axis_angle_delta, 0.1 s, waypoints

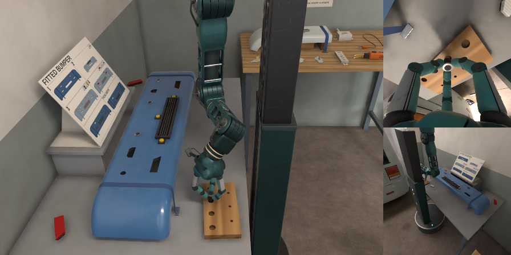R 93 212 58, 0 2 -100, -94 -34 -1, 19, tips 0 -16 152, 16 9 152, -16 9 152. Base. Camera 42 989 845, 10 -82 -56, -99 -9 -6

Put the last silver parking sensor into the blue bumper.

position: 2.0 0.2 4.0; rotation: 0.97 -0.21 -0.07 7.9; gripper: 0.4; thumb: 0.0 0.8 -0.4; index: -1.1 -0.6 -0.6; middle: 1.0 -0.6 -0.5
base: -0.1 0.0 0.0
